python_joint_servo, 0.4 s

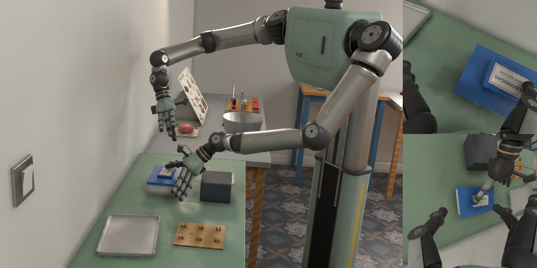R joints 54 64 -66 86 -70 17 52, 502 -323 177, 1 54 -84, 56 70 45, 89, tips 0 -54 145, 23 102 129, 0 52 147, -23 101 131. L joints 31 -1 -75 66 14 -46 143, 587 -172 52, 68 -29 -67, -29 -95 11, 126, tips 0 102 125, 23 -102 129, 0 -102 129, -23 -102 129. Torso joints 931. Base. Camera 1340 1226 754, -51 -81 -31, -85 52 5
right.servo_j([0.941, 1.123, -1.146, 1.509, -1.214, 0.295, 0.905])
right.gripper.move(0.089)
right.move_thumb(0.000, -0.054, 0.145)
right.move_index(0.023, 0.102, 0.129)
right.move_middle(0.000, 0.052, 0.147)
right.move_ring(-0.023, 0.101, 0.131)
left.servo_j([0.534, -0.025, -1.304, 1.149, 0.245, -0.802, 2.504])
left.gripper.move(0.126)
left.move_thumb(0.000, 0.102, 0.125)
left.move_index(0.023, -0.102, 0.129)
left.move_middle(0.000, -0.102, 0.129)
left.move_ring(-0.023, -0.102, 0.129)
torso.move(0.931)
base.move(0.000, 0.000, 0.000)

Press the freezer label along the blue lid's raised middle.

right.servo_j([0.940, 1.124, -1.145, 1.514, -1.214, 0.292, 0.909])
right.move_index(0.023, 0.102, 0.130)
right.move_ring(-0.023, 0.103, 0.128)
left.servo_j([0.542, 0.010, -1.309, 1.258, 0.258, -0.899, 2.453])
